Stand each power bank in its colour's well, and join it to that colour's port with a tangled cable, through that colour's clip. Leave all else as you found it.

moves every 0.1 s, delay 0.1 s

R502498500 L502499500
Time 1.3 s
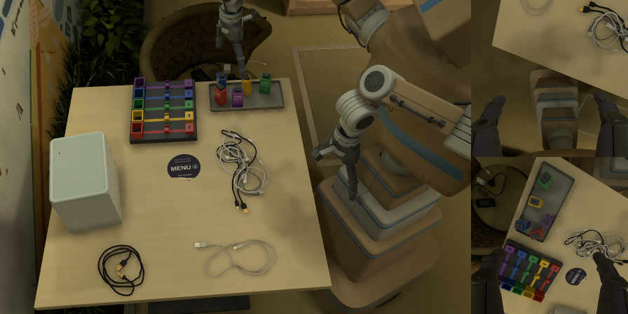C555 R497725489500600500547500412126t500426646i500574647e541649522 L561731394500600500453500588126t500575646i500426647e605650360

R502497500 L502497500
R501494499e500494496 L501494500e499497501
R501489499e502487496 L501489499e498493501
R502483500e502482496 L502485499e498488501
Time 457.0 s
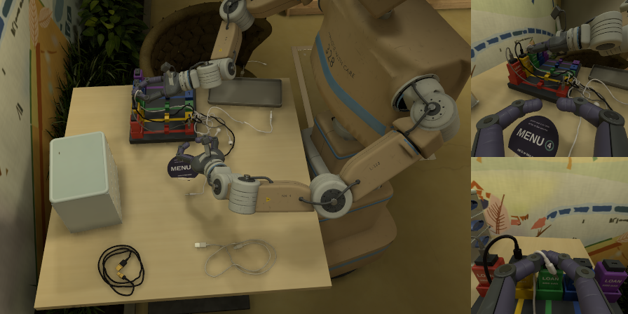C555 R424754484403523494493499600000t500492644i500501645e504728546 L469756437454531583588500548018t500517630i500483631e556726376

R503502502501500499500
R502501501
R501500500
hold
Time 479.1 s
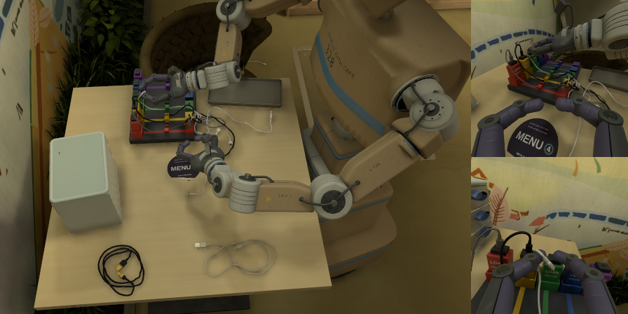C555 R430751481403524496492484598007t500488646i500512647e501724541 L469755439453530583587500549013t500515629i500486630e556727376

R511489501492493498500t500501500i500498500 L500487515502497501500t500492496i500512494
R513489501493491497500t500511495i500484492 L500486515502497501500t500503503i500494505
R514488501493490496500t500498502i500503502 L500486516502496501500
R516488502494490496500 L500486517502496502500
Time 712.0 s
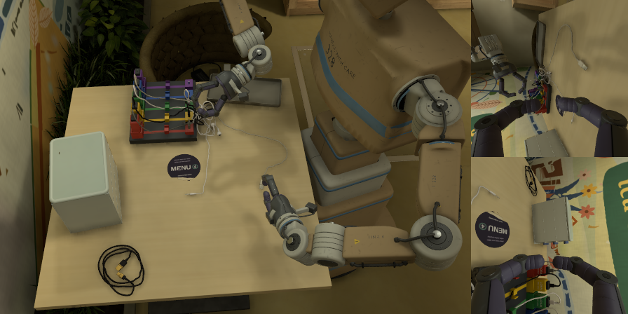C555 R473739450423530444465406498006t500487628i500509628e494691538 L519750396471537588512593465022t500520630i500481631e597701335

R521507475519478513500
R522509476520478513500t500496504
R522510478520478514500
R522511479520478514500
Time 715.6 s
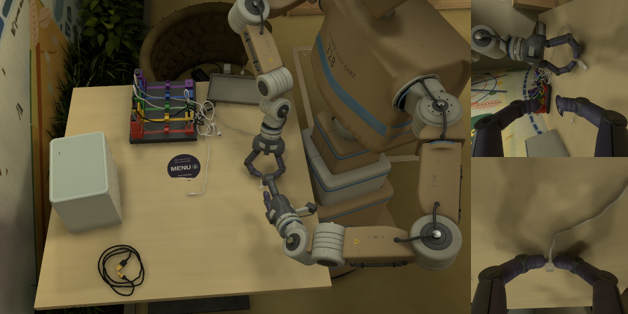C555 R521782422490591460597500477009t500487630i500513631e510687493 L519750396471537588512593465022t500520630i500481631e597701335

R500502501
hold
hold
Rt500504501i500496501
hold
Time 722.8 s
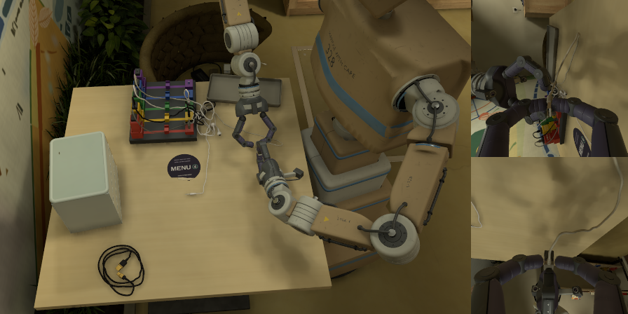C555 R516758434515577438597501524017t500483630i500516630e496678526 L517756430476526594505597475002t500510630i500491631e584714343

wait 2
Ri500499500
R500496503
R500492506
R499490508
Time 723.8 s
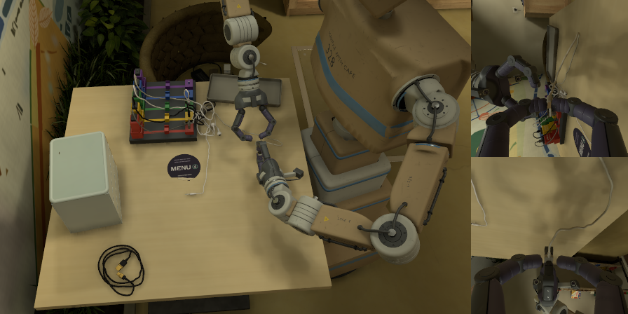C555 R515754437515577438597501524018t500482630i500517631e496676530 L517756430476526594505597475002t500510630i500491631e584714343

R501499501
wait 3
Rt500494506i500507506
Rt500477515i500524516
Rt500458517i500544517
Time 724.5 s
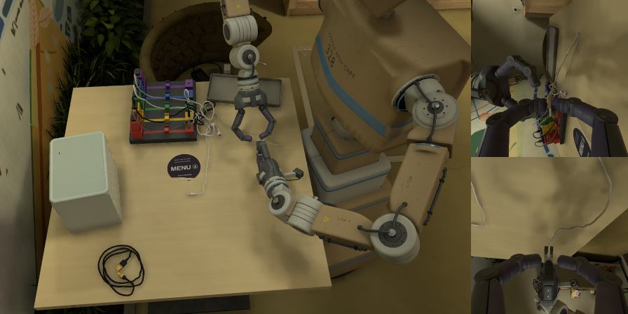C555 R515754437515577438597500524020t500481632i500518632e496676530 L517756430476526594505597475002t500510630i500491631e584714343

Rt500453509i500548509
Rt500468501i500535500
Rt500483497
Lt500479483i500533468
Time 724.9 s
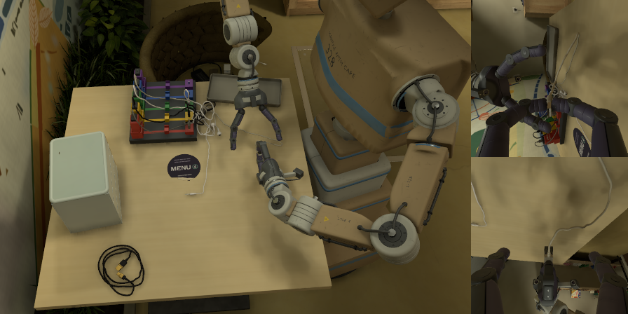C555 R515754437515577438597500524124t500430647i500571647e496676530 L517756430476526594505597475002t500510630i500491631e584714343

hold
Rt500499500
Rt500505500i500491500
Rt500514503i500476502
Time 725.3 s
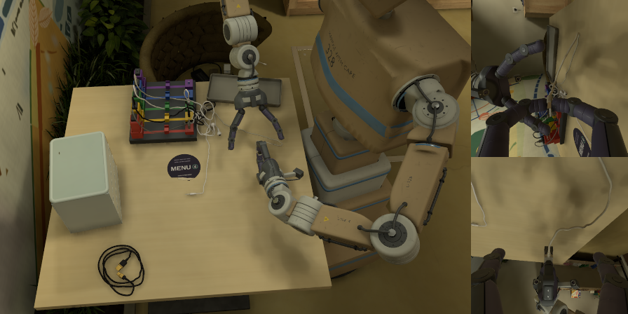C555 R515754437515577438597500524126t500426646i500574646e496676530 L517756430476526594505597475002t500510630i500491631e584714343

Rt500532507i500457503
Rt500534505i500457499
Rt500526502
Rt500515498
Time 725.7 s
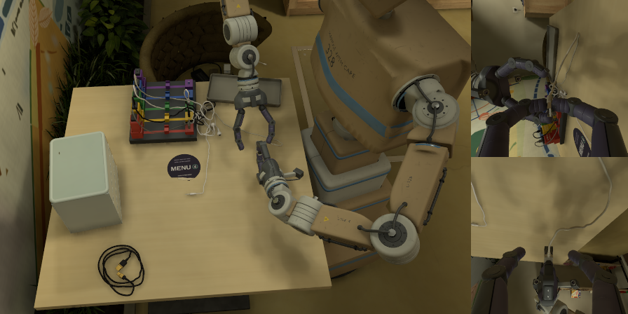C555 R515754437515577438597500524054t500459652i500530649e496676530 L517756430476526594505597475002t500510630i500491631e584714343

Rt500511496
Rt500512495
hold
hold
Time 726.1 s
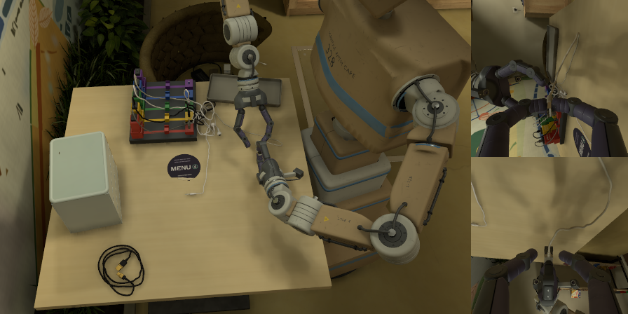C555 R515754437515577438597500524031t500474648i500521647e496676530 L517756430476526594505597475002t500510630i500491631e584714343

hold
R502499497499500501500t500502499i500499500
R503499493t500506498i500493498
R503499489499500501500t500501500i500499500
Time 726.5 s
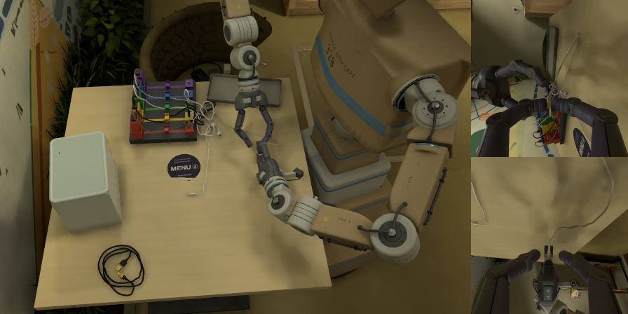C555 R516754436515577438597501524025t500479646i500521646e496676530 L517756430476526594505597475002t500510630i500491631e584714343

R504500488t500506498i500491497
R503501491499501501500t500498501i500502501
R502501496
R501500499
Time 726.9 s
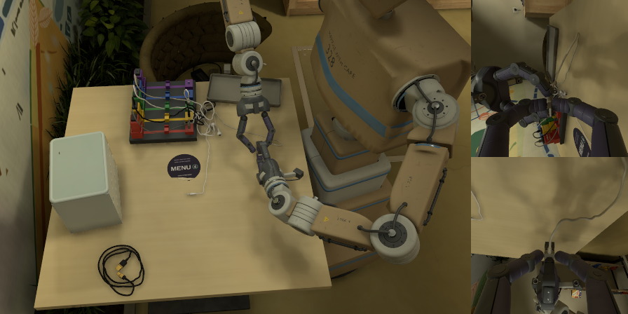C555 R517755431514577437597502524015t500483645i500515645e496677525 L517756430476526594505597475002t500510630i500491631e584714343

hold
hold
R501499501500499500500t500505500i500495500
hold
Rt500505500i500495500
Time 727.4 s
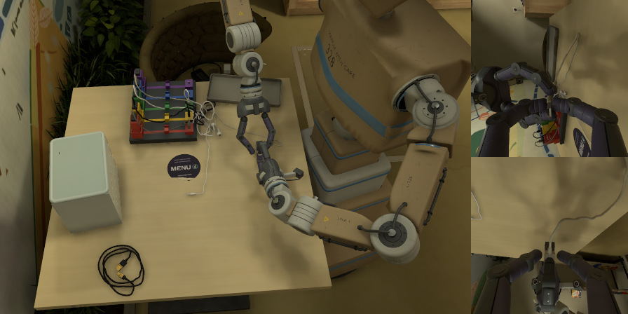C555 R517755431514576437597502524018t500482646i500517647e496677524 L517756430476526594505597475002t500510630i500491631e584714343

Rt500505500i500495500
Rt500501500i500495500
Rt500508496i500488495
Rt500523488i500467481 Li500533467
Rt500536476i500453462
Rt500538473i500451457
Ri500451458
Rt500537474
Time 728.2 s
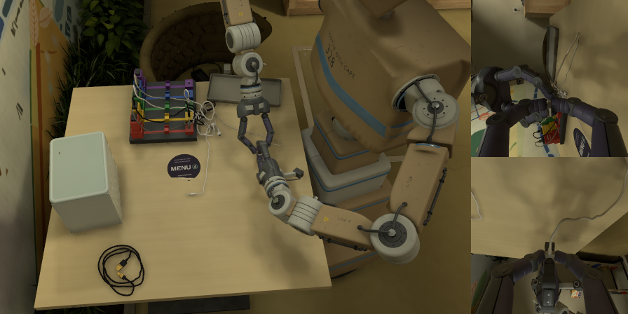C555 R517755431514576437597502524008t500487645i500512646e496678524 L517756430476526594504597475002t500510630i500491631e584714343

Rt500536475
Lt500489493i500521486
Lt500501500i500501500
Lt500502500i500498500
Lt500504500i500496500
Lt500508499i500492499
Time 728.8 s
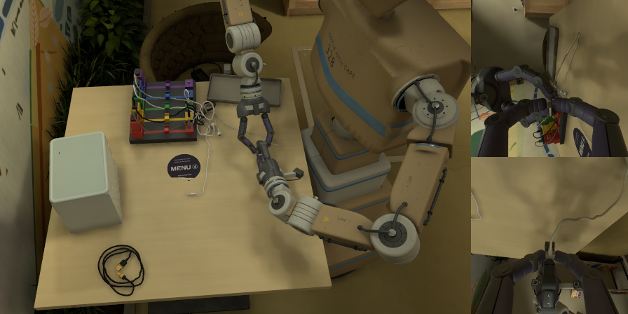C555 R517755431514577437597502524008t500488645i500512646e496678524 L517756430476526594504597475005t500511630i500490631e584714343

Lt500506500i500492499
Lt500503500i500495499
Li500499500
hold
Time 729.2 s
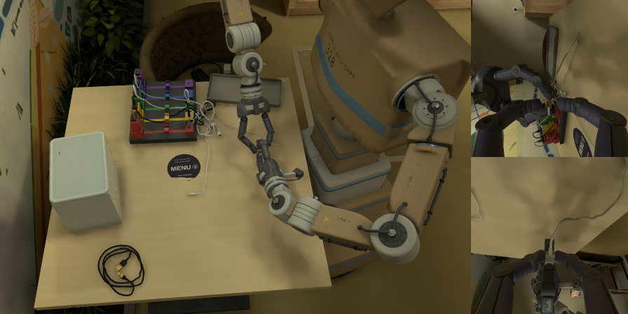C555 R517755431514576437597502524008t500488645i500513646e496677524 L517756430476526594505597475019t500518630i500482630e584714343

L501498500
Re498508502
R501499501e495521506
Re494533509
Re496538507
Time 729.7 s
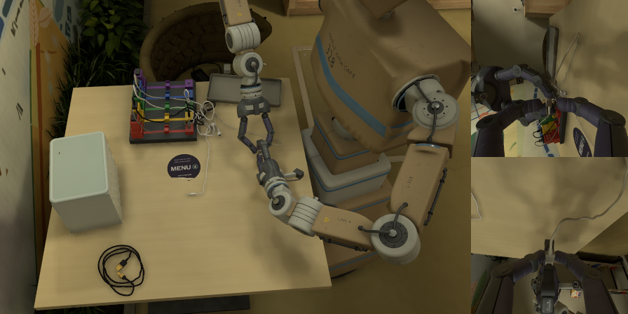C555 R517755431514576437597502524008t500488645i500513646e495682526 L517756430476526594505597475018t500518630i500483630e584714343

Re497549506
Re501547503
Re504539499
Re507538496
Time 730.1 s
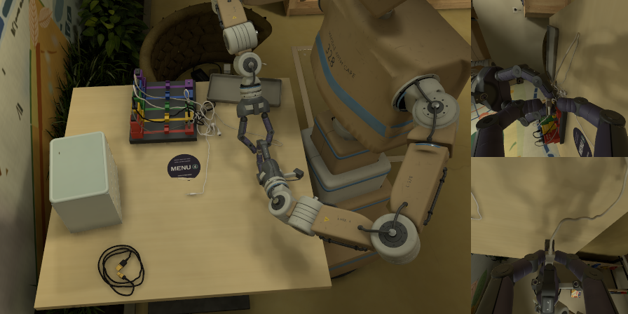C555 R517755431514576437597502524008t500488645i500513646e495698528 L517756430476526594505597475018t500518630i500483630e584714343

Re509536494
Re512536492
R501499501500500500500e514533489
R500498502e514532490 L502497497
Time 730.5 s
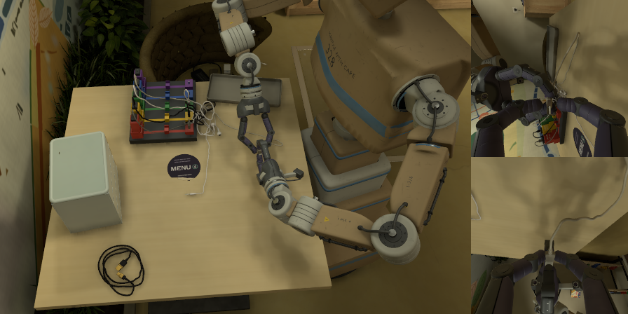C555 R517755431514576437597502525008t500488645i500513646e498712526 L517756430476526594505597475018t500518630i500483630e584714343

R500501505e505513499 L504496490
R498500508499499502500t500536476i500450457e496497510 L506494482
R495500512498498504500e494494518 L508492476
R489499515495497510500e493492526 L509489470
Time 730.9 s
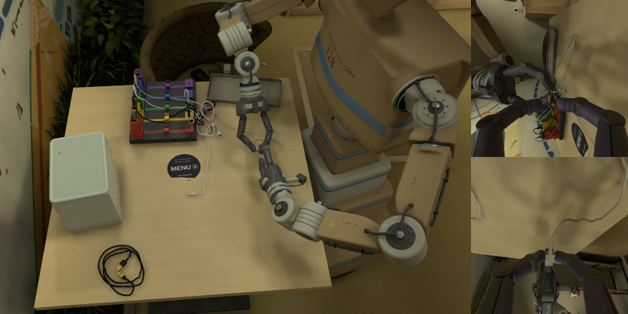C555 R516756433514576436597504526008t500488645i500512646e500719525 L518755424476526594505597475018t500518630i500483630e587712341

R484499516492494518500e494494531 L511488465
R479497517491492525500e497498532 L512488462
R475494517492492529500 L511488463
R473493519494493531500 L509491471
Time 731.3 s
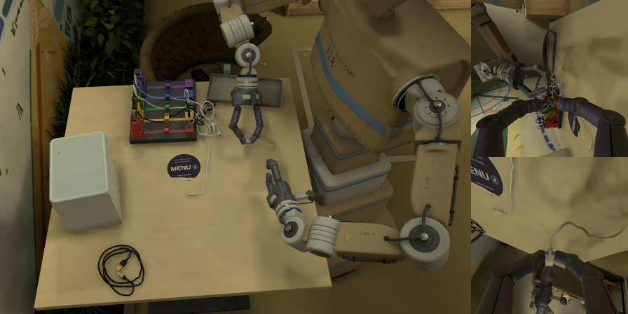C555 R507755440498571430588535532008t500488645i500512646e498717538 L523750408476526594505597475018t500518630i500483630e595707337

R471492521496495532500 L506493480
R470491524499496532500 L503495491
R470490526502498533500
R471490528505499532500 L501499501
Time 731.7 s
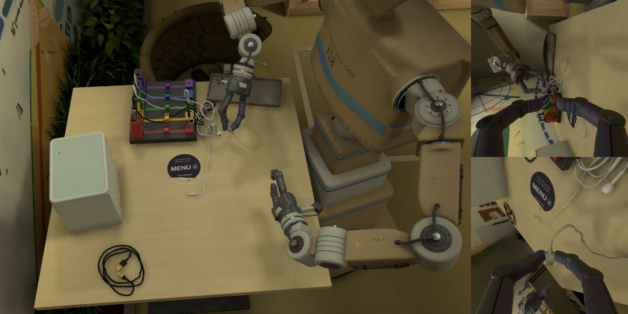C555 R494752449471562427558572537008t500488645i500512646e500718551 L524748400476526594505597475018t500518630i500483630e599704335

R471491530508501530500
R471492532511502528500
R473492533513503527500
R475492533515504526500
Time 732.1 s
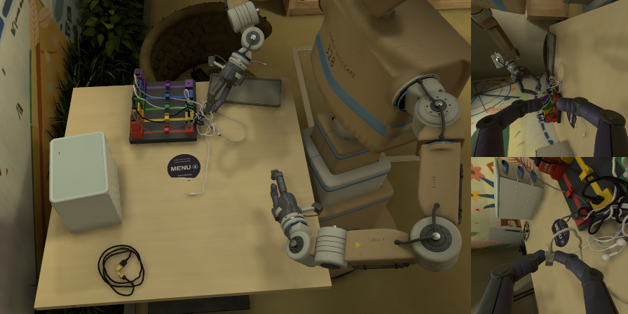C555 R482748461447554435528584547008t500488645i500512646e502717561 L525748400476526594505597475018t500518630i500483630e598704335

R476493534517505525500
R482495526514504518500
R490497515508502509500
R495498509505502505500e497499493
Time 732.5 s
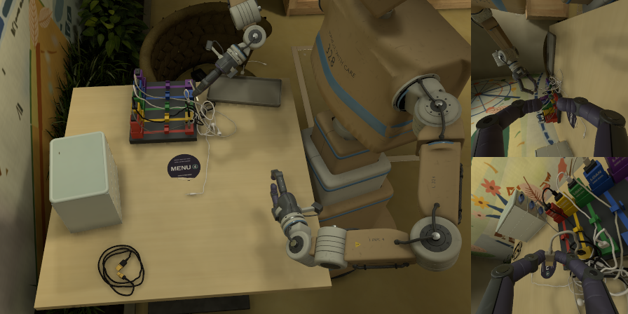C555 R471746476426546451503575566008t500488645i500512646e504716566 L525748400476526594505597475018t500518630i500483630e598704335

R497499507505502504500e494501486
R497498506504502504500e496504484
R500494499503499504500e504523483
R501492495503498505500e522554483
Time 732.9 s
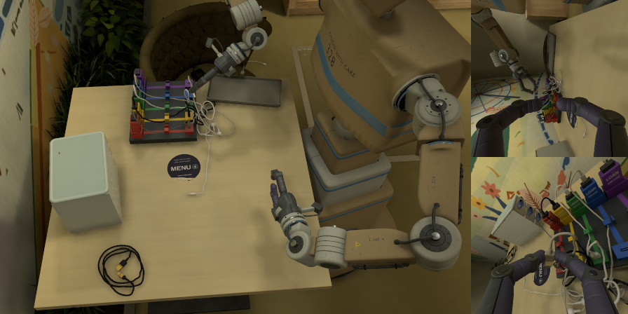C555 R469745478423544455499571571008t500488645i500512646e502716562 L525748400476526594505597475018t500518630i500483630e598704335

R495499509505502504500e540571487
R492503520506505503500e533548495
R494501517505504504500e515518501
R494497513507503506500e508508503
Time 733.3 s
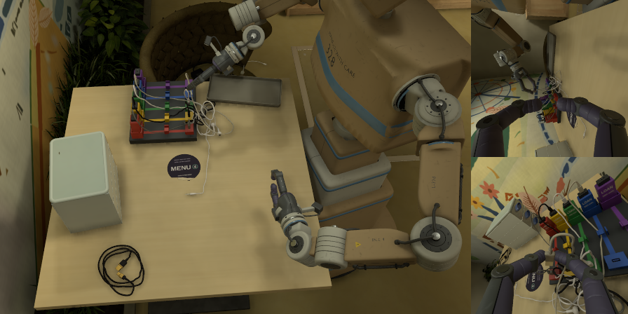C555 R467745482420544459497565576008t500488645i500512646e514739557 L525748400476526594504597475018t500518630i500483630e598704335

R489499523517505510500e509507509
R487501532525506513500t500536475i500450458e505499514
R491503536529505513500e504500512
R497504532529503510500e504500510
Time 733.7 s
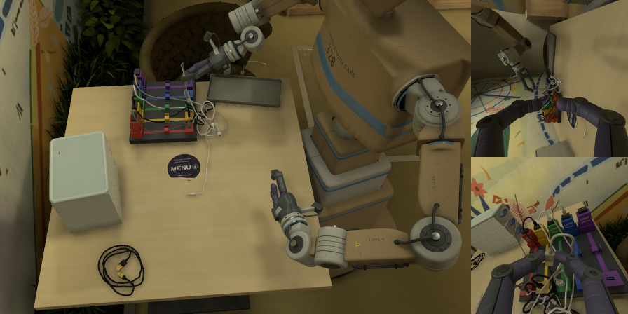C555 R462746491413541475495545589008t500488645i500512646e518741561 L525748400476526594504597475018t500518630i500483630e598704335

R502507527528501507500e503499509
R505511518521500505500e500497505
R505516511514500503500e493492503
R503521505507500501500e488487501
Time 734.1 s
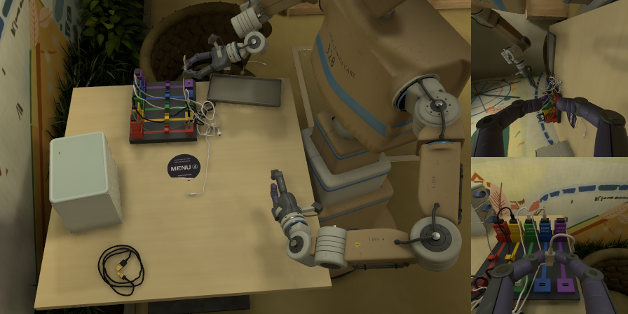C555 R463751504408538493494504600008t500488645i500513646e520741566 L525748400476526594505597475018t500518630i500483630e598704335

R501524502e485485497
R501522500e486487493
R501516497e489492491
R501510493e492496490
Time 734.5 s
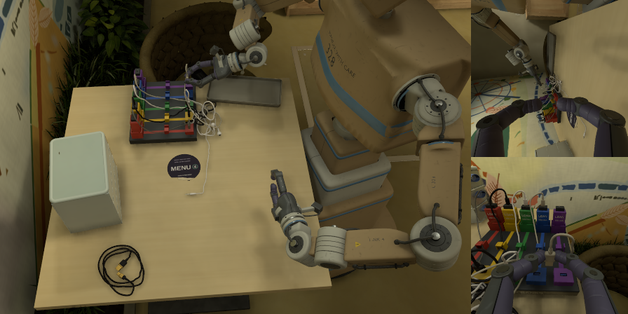C555 R463761504407537494494500600008t500488645i500513646e514735565 L524748400476526594505597475018t500518630i500483630e598704335

R502505491e495499490
R502501491e496500491
R502499493e496498493
R501498495e496497495
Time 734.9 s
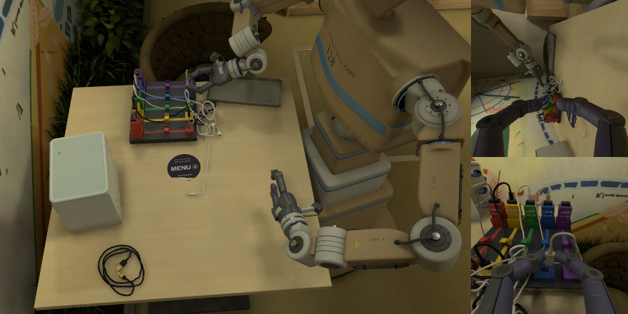C555 R463763500408538495494500600008t500488645i500513646e512734561 L525748400476526594505597475018t500518630i500483630e598704335

R501498498500500500500e498498498
hold
hold
hold
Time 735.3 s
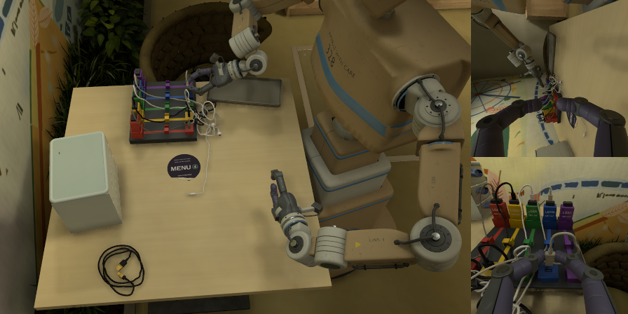C555 R463763499408538495494500600008t500488645i500513646e511734560 L525748400476526594505597475018t500518630i500483630e598704335

R501501501
R502504500e496496497
R502505500500501500500e495495496
R502505501501501500500e496496496
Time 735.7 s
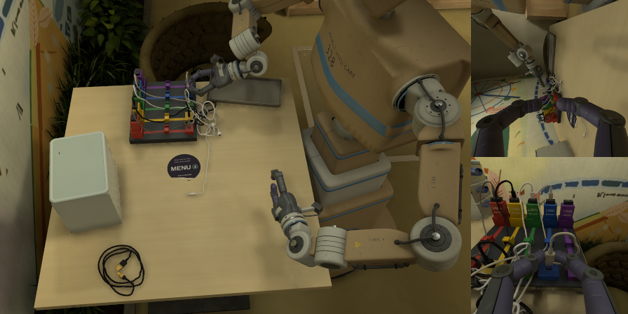C555 R464764499408538495494500600008t500488645i500513646e511733560 L525748400476526594505597475018t500518630i500483630e598704335

hold
hold
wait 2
R501499500
R500500500
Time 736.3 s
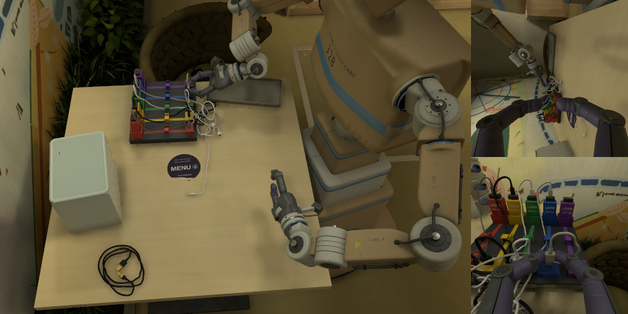C555 R464766499408538496495499600008t500488645i500513646e510732559 L525748400476526594505597475018t500518630i500483630e598704335

R500501500
R501501501
R501501501
R501501501
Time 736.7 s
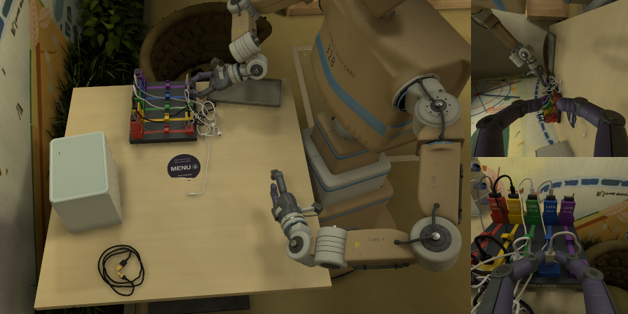C555 R464766499408538496495499600008t500488645i500512646e509732559 L525748400476526594505597475018t500518630i500483630e598704335

R501502501
R501503501
R501504501
R501499501
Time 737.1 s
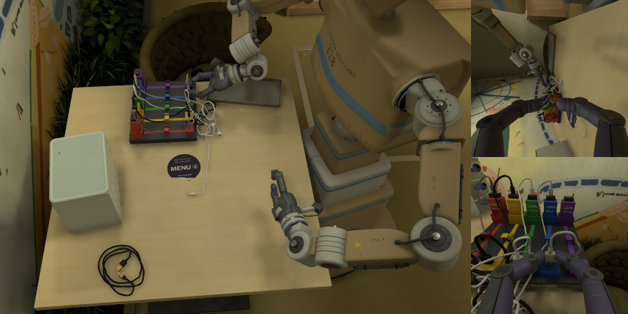C555 R464767499407537496495499600008t500488645i500513646e509732558 L525748400476526594504597475018t500518630i500483630e598704335

hold
hold
R501499501
hold
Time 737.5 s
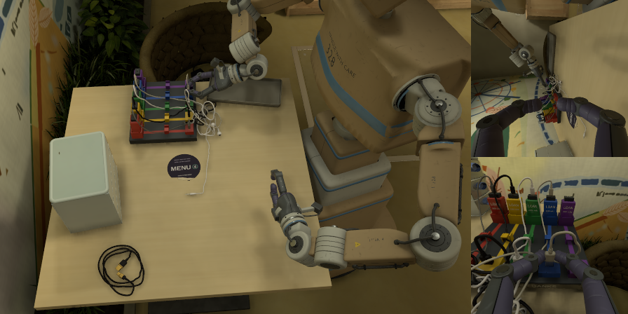C555 R464766499408538496495499600008t500488645i500513646e509732558 L524748400476526594505597475018t500518630i500483630e598704335

hold
hold
R501498502
hold
hold
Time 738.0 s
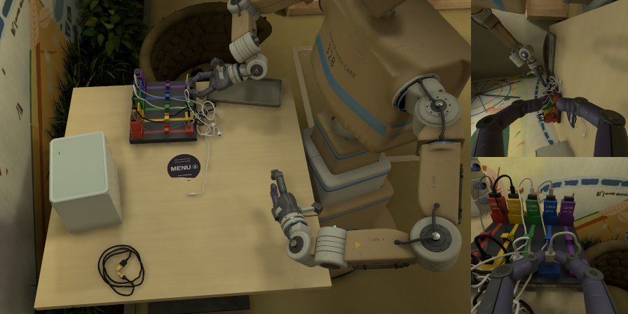C555 R464766499408538496495499600008t500488645i500513646e510732559 L525748400476526594505597475018t500518630i500483630e598704335

R501500501
R501501501
R501501501
R501501501
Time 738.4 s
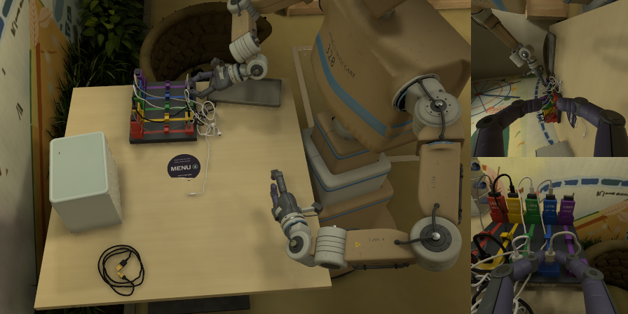C555 R464767499408538496495499600008t500488645i500513646e509732559 L525748400476526594505597475018t500518630i500483630e598704335

R501501501
R501502501
R501502501e495494497
R501502501e494492498
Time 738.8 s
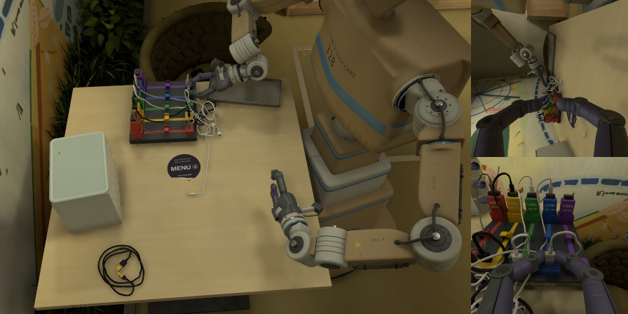C555 R464768499408538496495499600008t500488645i500513646e509732558 L525748400476526594505597475018t500518630i500483630e598704335

R501503501
R501503501
R501503501
R501499501
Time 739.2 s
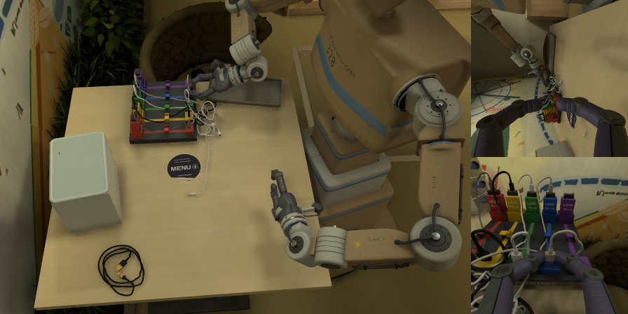C555 R464768499407537496495499600008t500488645i500513646e508730558 L525748400476526594505597475018t500518630i500483630e598704335

R501498501
hold
hold
hold
